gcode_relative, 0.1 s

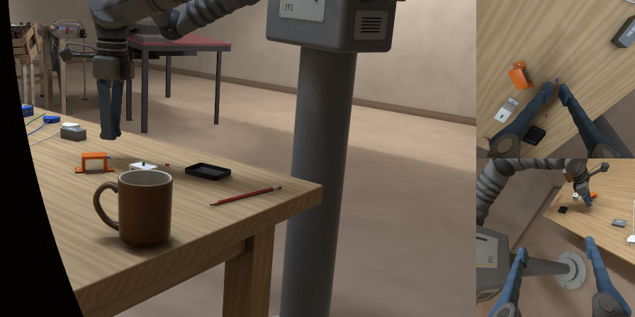R 398 -223 1139, 1 80 -61, 84 -33 -42, 124. L 628 48 861, 1 -1 -100, -66 -75 0, 14. Camera 1085 1229 1169, -53 -80 -27, -84 54 5

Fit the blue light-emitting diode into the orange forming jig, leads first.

T2 G91 G1 X-0.4 Y-0.4 Z-6.7
